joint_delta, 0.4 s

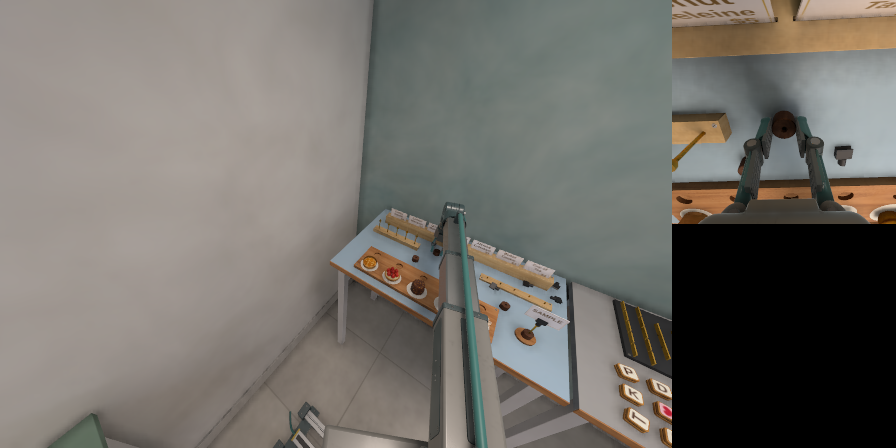R joints 14 89 184 184 0 -89 17, 853 -199 36, 0 0 -100, -51 -86 0, 29. Torso joints 652. Base. Camera 41 181 795, 78 10 -62, 13 -99 0

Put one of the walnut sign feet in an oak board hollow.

R483513459459500487517492 B500500500
